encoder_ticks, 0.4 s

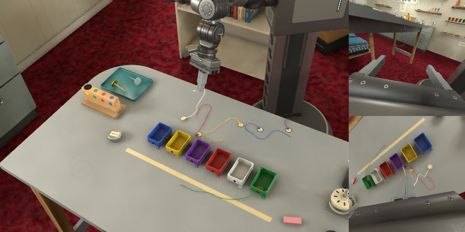R joints 149 66 -136 118 -84 -1 12, 467 -526 1068, 34 -23 -91, -82 -55 -17, 0. L joints 52 38 -99 69 -8 60 -143, 473 138 745, -14 -98 -13, -99 14 -3, 110. Torso joints 698. Camera 1514 -609 2062, -68 -2 -73, 7 99 -8
3742,2797,495,3390,1098,2035,2184,0,2637,2483,925,2833,1960,2731,426,110,698

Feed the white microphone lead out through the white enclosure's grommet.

3860,2752,448,3447,1108,2008,2053,0,2637,2482,925,2832,1960,2731,427,110,698
